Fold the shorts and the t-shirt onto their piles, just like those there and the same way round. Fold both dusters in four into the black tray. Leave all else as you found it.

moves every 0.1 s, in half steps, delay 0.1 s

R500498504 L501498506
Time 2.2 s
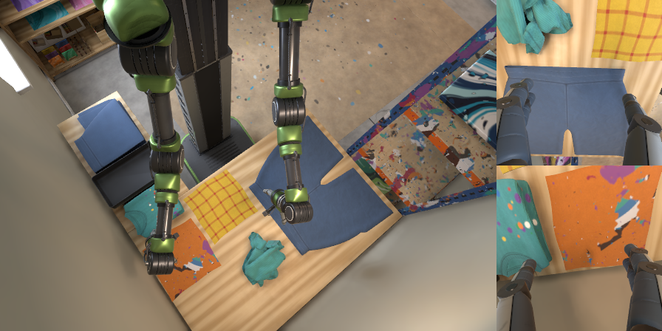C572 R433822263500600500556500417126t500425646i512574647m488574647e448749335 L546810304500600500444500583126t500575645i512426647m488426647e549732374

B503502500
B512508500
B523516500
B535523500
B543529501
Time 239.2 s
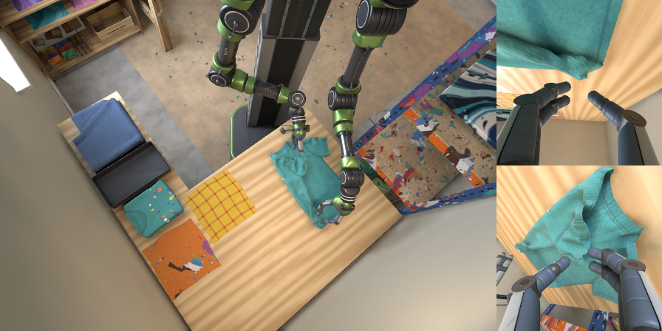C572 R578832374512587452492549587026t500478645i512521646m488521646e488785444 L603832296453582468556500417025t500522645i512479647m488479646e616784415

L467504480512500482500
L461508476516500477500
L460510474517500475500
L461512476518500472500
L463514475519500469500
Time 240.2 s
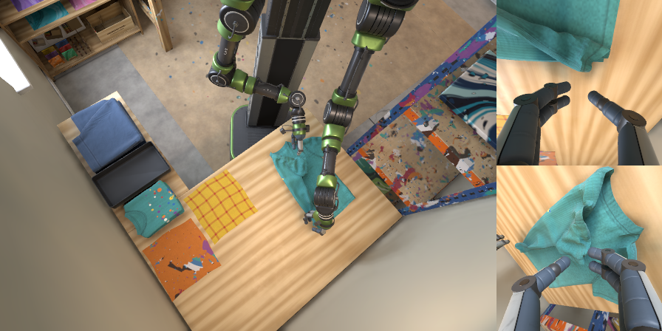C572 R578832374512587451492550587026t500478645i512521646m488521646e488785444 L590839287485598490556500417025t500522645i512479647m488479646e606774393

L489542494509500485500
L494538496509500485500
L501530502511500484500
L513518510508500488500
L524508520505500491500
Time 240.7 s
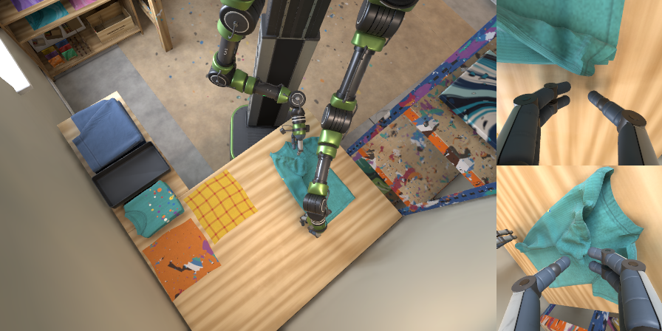C572 R578832374512587451492550587026t500478645i512521646m488521646e488785444 L589846286496600498556500417025t500522645i512479647m488479646e602767384

L533498525
L538492527
L540492526
L538494527
L539496524
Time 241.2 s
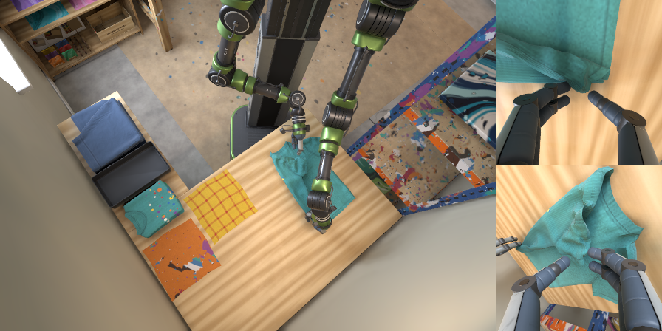C572 R578832374512587451492550587026t500478645i512521646m488521646e488785444 L596846291499600499556500417025t500522645i512479647m488479646e604771388

L537498525499500503500
L537498525
L540500526
L540502526499500503500
L539502524497500503500
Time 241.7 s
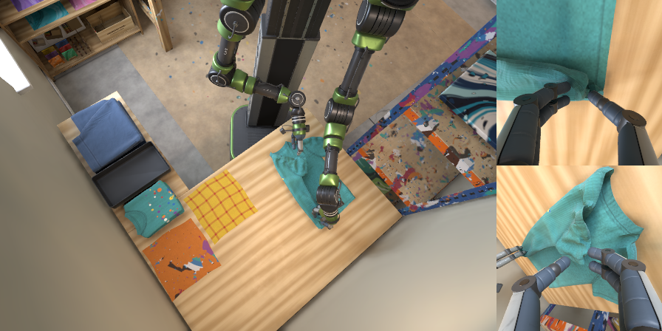C572 R578832374512587452492549587026t500478645i512521646m488521646e488785444 L604845296497600498556500417025t500522645i512479647m488479646e608776395

L540506526495500504500
L537508525495500504500
L538510527496500506500
L538508527496500506500
L538506527494500507500
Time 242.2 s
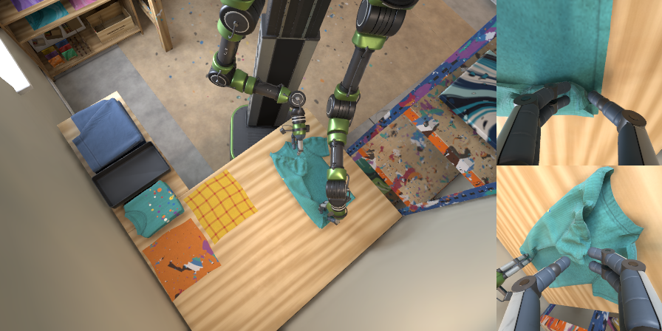C572 R578832374512587451492549587026t500478645i512521646m488521646e488785444 L612846301494600496556500417025t500522645i512479647m488479646e612779403

L536506526494500507500
L532504523494500507500
L523504518496500506500
L516502511
hold
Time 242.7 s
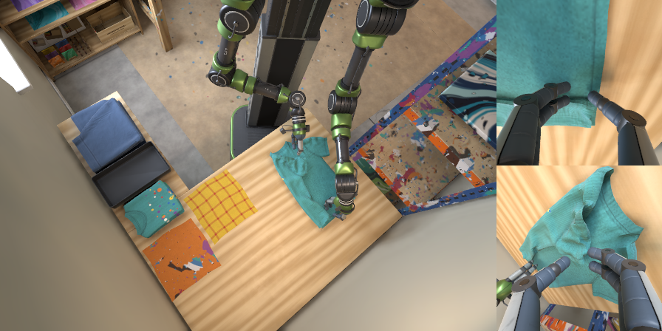C572 R578832374512587451492549587026t500478645i512521646m488521646e488785444 L618847305489599492556500417025t500522645i512479647m488479646e615782410

hold
hold
hold
R497484497502504499500 L500482504498498501500
R492468486505506498500 L501462506497498499500
R481450462509510496500 L500440509495496498500
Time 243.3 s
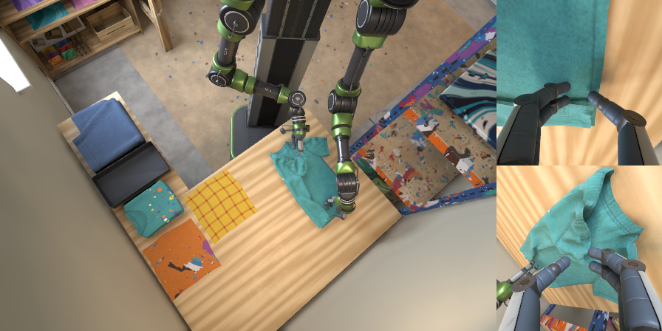C572 R577831374511587452493549587026t500478645i512521646m488521646e488785444 L619846306488599492556500417025t500522645i512479647m488479646e616782410

R466446439514512496500 L498432510493496499500
R457452418514514496500 L494434511493494499500
R450466408514514496500 L492444512494494501500
R454480411511516495500 L491460515496486500500
R457492418510520493500 L488472518496476502500
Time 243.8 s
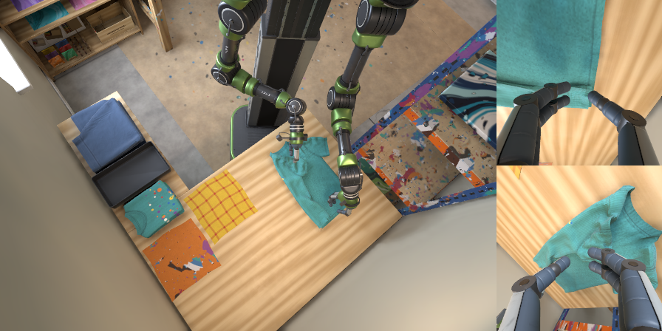C572 R570822360510591460502540591026t500478645i512521646m488521646e492785446 L618833307490599487559495420025t500522645i512479647m488479646e615784415

R458498425509524491500 L484480523495466504500
R458500425511528491500 L478484530495460504500
R454502417511528491500 L470488540496458506500
R451502410511528491500 L462488548498458505500
R448502403510528493500 L457488552498460505500
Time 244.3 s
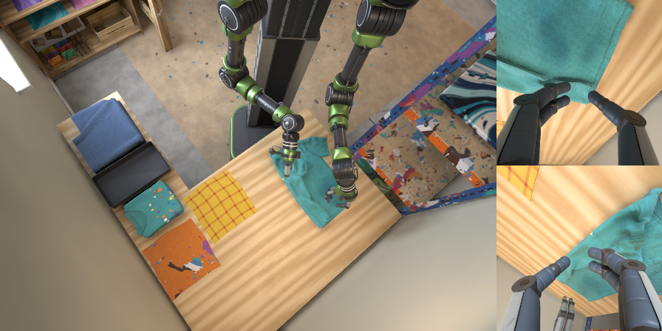C572 R561821343510593466521532592026t500478645i512521646m488521646e501786443 L614829313491598481578495437025t500522645i512479647m488479646e614785419

R444502400510526493500 L455490557498462505500
R443504398508526494500 L454492558497462503500
R444506400508524494500 L453492561497464503500
R444506400507522492500 L453494561497466503500
R444506400507522492500 L452494563498468505500
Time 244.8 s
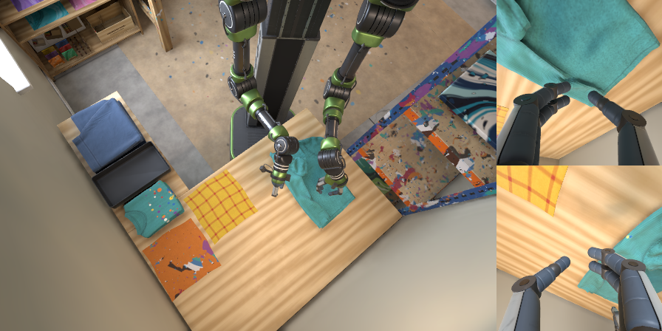C572 R549822322509595471540523589026t500478645i512521646m488521646e510786430 L605826324494597477592497461025t500522645i512479647m488479646e613786427

R442506401508520494500 L451496561498470505500
R444508400508520494500 L451496561498470505500
R444508400506520495500 L451498561498470505500
R448508403506520495500 L453498561500472504500
R454508417505516496500 L460500553499476503500
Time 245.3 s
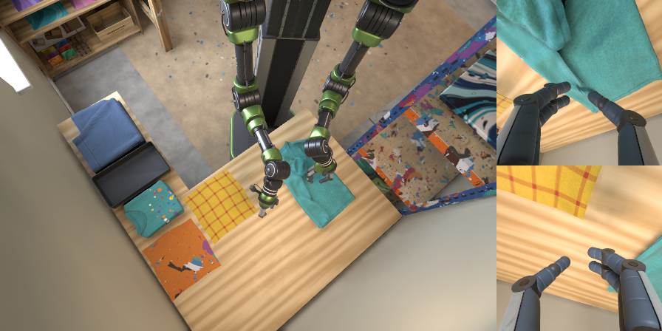C572 R538824300510597476553515583026t500478645i512521646m488521646e514782412 L595825337496596473599499483025t500522645i512479647m488479646e613786433

R465506437505512496500 L470500540499482503500
R477504462 L482500523
R488502483 L490500513501494502500
hold
hold
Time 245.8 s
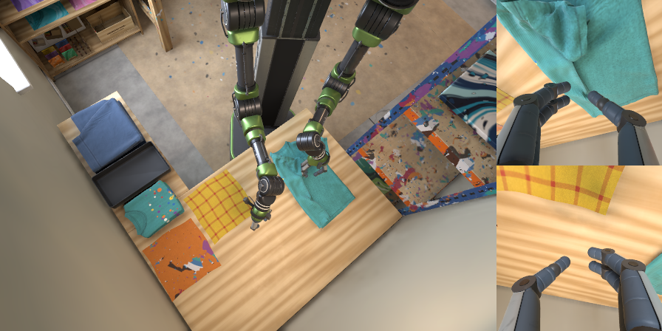C572 R532825289511597478559512580026t500478645i512521646m488521646e515778400 L590825343497596473600501493025t500522645i512479647m488479646e614787435

L501502502
hold
hold
hold
R503500501 L501502502
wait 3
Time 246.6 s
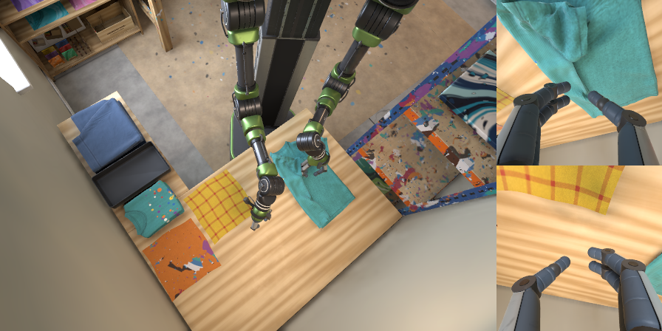C572 R532825289510597478559512580026t500478645i512521646m488521646e515778400 L590825343497596473600501494025t500522645i512479647m488479646e614787435

hold
B500498504
B500494512
B501488521
B501483529
B501479537
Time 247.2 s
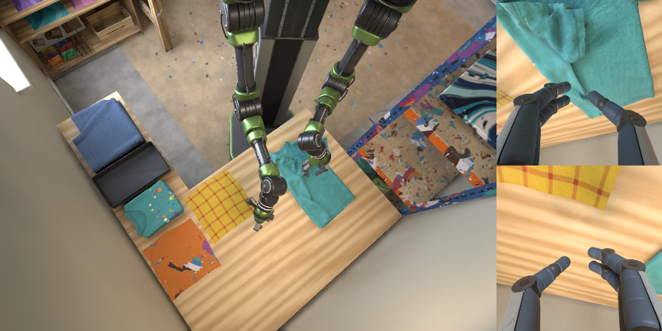C572 R536825289511597478557512581026t500478645i512521646m488521646e515778398 L592825344498596473600501497025t500522645i512479647m488479646e612787437

B502475546
B503470554
B503467560
R498502501 B503464566
B504461572
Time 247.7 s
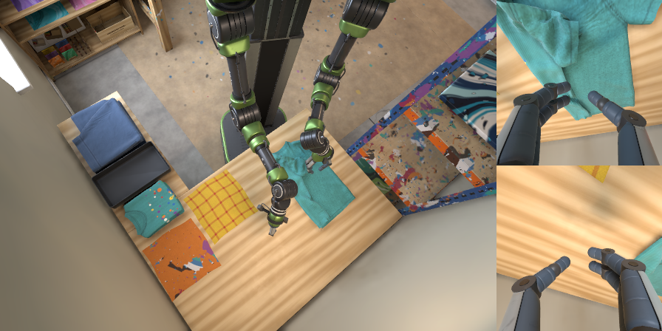C572 R551825285514597480542512590026t500478645i512521646m488521646e512778390 L597825349503596473599501513025t500522645i512479647m488479646e602787444

B505457577
B505456580
B505454583
B505453586
B505452588
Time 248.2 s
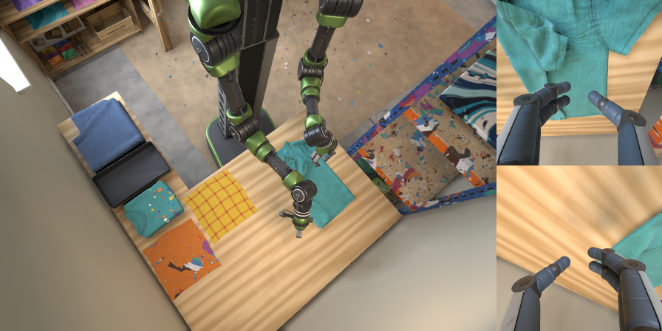C572 R577825285519597485516512598026t500478645i512521646m488521646e511778375 L603825359510596475592501540025t500522645i512479647m488479646e583787452

B506452588
B506452587
B505453585
B505455583
B505456580
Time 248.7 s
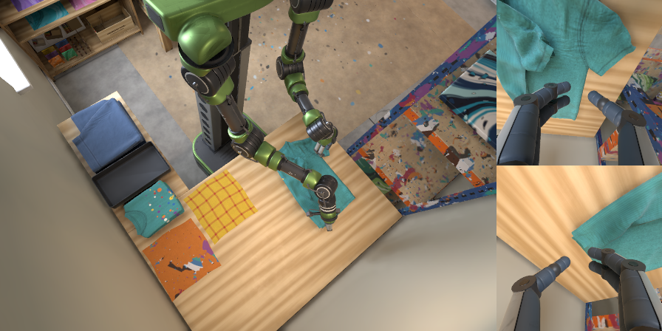C572 R605825294523597492485512598026t500478645i512521646m488521646e515778359 L607825373517596479575501566025t500522645i512479647m488479646e559787454

B504458576
B503461571
B504465566
B504468559
B503471552
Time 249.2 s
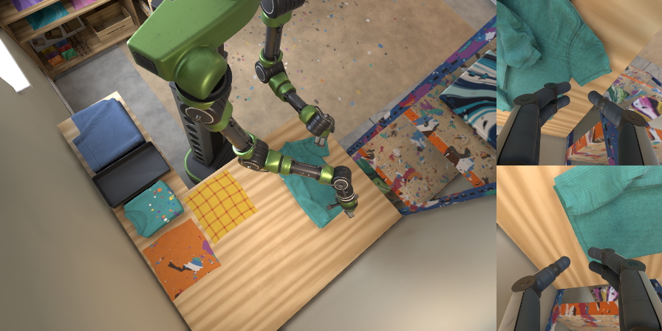C572 R626824308525597498460512591026t500478645i512521646m488521646e523777347 L607825384522596484555501584025t500522645i512479647m488479646e540787450

B501475544
B501480537
B501485528
B501490520
B500495511
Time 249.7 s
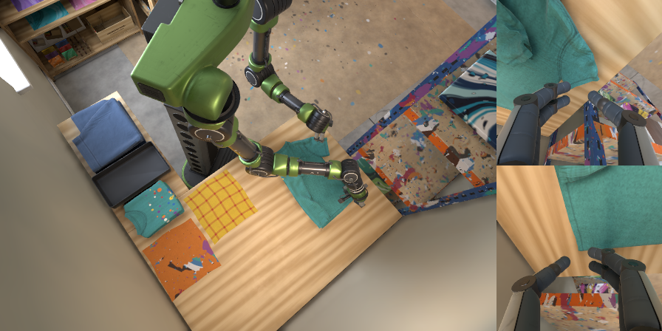C572 R635824317525597502447512584026t500478645i512521646m488521646e528777342 L606824391525596488542501591025t500522645i512479647m488479646e530787446

hold
hold
hold
hold
hold
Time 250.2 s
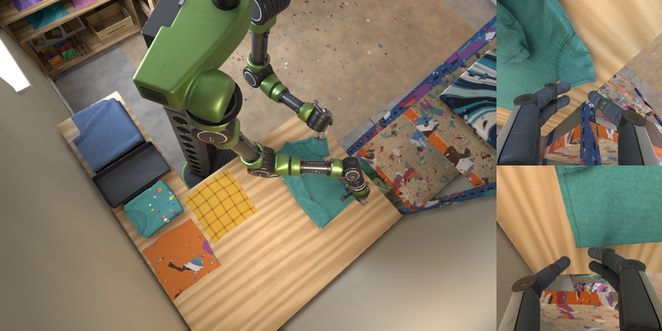C572 R637824320525597502445512583026t500478645i512521646m488521646e529777341 L606825392525596488540501592025t500522645i512479647m488479646e528787445

R512512501501500502500 L511512504501498502500
R520522504502500505500 L517522510500494504500
R533538509504500509500 L529538516501490508500
R542550510506500513500 L537548519501486513500
R543562509505500515500 L539560518503482516500
